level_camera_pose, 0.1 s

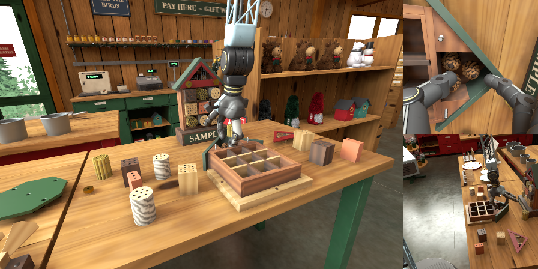R 84 251 657, -8 98 19, -37 -21 90, 45, tips 0 -35 175, 30 123 159, 0 33 177, -30 125 157. Base. Camera 325, -2 33 94, 100 5 0
R521563414492598519463479590045t500500500i500500500m500500500r500500500 B500500500

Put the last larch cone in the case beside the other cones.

R521563414492598519463479591063t500491501i500502498m500509502
